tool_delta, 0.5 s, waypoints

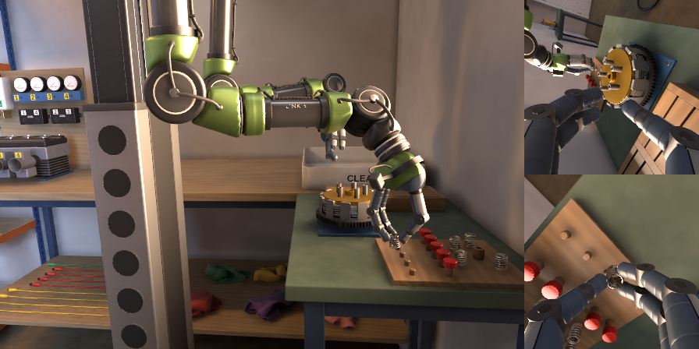R 243 259 670, 0 100 0, -72 0 70, 9, tips 0 -12 145, 12 15 146, -12 13 146. L 196 152 1029, -2 48 -88, -14 87 48, 21, tips 0 20 145, 12 -18 146, -12 -18 146. Base. Camera 1167, -1 20 98, 100 3 0

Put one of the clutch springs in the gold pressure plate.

R433567435497501502491t500509496i500492497m500493497 L500500500500500500499t500500500i500500500m500501500
